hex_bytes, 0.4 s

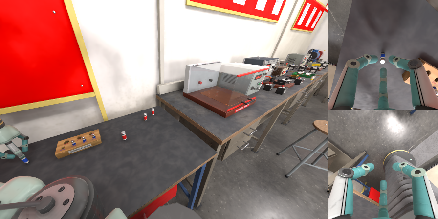R 418 346 69, 1 100 0, -67 0 -75, 50, tips 0 -33 146, 29 16 147, -28 17 147. L -660 438 343, 0 100 0, -4 0 100, 30, tips 0 23 146, 20 -12 146, -20 -12 147. Base. Head 40 30. Camera 1306, 0 51 86, 100 0 0

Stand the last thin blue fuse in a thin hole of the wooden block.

800800800800800800A638008008008008008008008008007FB7FF8B5800800800C8F800800800800800800800800800800800800800800
